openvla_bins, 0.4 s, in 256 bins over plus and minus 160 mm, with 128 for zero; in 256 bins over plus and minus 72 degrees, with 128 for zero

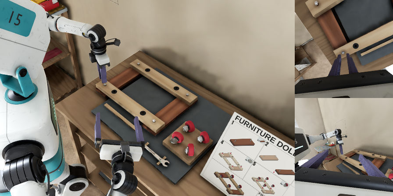R -106 75 1059, -15 -67 73, 94 12 31, 128. L -214 -95 1436, -1 68 73, 44 66 -61, 22. Base. Camera 1076, 1 -69 -73

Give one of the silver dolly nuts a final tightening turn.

128 128 128 128 128 128 255 130 133 138 128 143 144 45 128 128 128
